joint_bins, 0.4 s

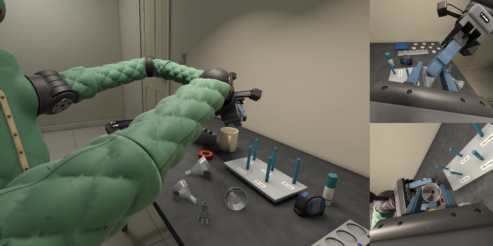R joints 88 9 -79 95 -102 45 -108, 734 372 1029, 19 81 -56, 38 -58 -72, 44. L joints -42 102 40 114 155 -31 110, 734 375 1024, 47 -81 -36, -88 -48 -8, 44. Torso joints 522. Camera 809 -318 1214, -32 90 -30, 94 35 3

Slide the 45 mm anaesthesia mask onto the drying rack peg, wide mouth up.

128 128 128 128 128 128 128 88 128 128 128 128 129 128 128 162 128
